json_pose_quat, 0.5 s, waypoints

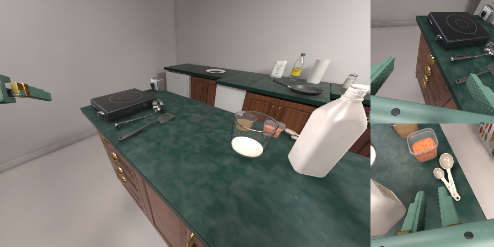R 512 -622 172, 62 38 -69, 52 -85 0, 20. L 523 330 332, 86 18 -47, 20 -98 0, 110. Base. Head -8 32. Camera 194 -13 442, 84 -12 -53, -14 -99 0
{"right": {"position": [0.512, -0.622, 0.172], "rotation": [0.109, -0.884, -0.249, -0.380], "gripper": 0.020}, "left": {"position": [0.523, 0.330, 0.332], "rotation": [0.055, -0.854, -0.087, -0.510], "gripper": 0.110}, "base": [0.000, 0.000, 0.000], "head": [-0.139, 0.558]}

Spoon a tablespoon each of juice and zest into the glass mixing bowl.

{"right": {"position": [0.585, -0.627, 0.133], "rotation": [0.110, -0.884, -0.243, -0.383]}, "left": {"position": [0.524, 0.331, 0.332]}, "base": [0.000, 0.000, 0.001]}
